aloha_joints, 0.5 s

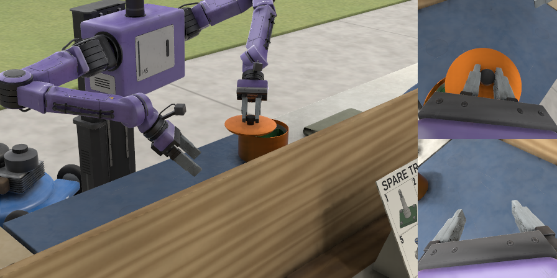R joints 119 93 56 116 86 48 -31, 528 -346 157, 59 41 -69, 58 -81 2, 94. L joints 122 39 47 121 72 14 27, 490 6 154, 36 -68 -64, -88 -47 -1, 29. Torso joints 719. Base. Camera 1401 -1577 902, -51 76 -41, 83 56 0
[2.137, 0.684, 0.829, 2.111, 1.258, 0.247, 0.475, 0.31, 2.083, 1.623, 0.977, 2.023, 1.506, 0.843, -0.545, 1.00, 0.719, 0.000, 0.000, 0.000]

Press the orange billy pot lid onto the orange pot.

[2.122, 0.908, 0.763, 2.121, 1.696, 0.262, -0.158, 0.00, 2.083, 1.624, 0.976, 2.022, 1.509, 0.841, -0.548, 1.00, 0.720, 0.000, 0.000, 0.000]
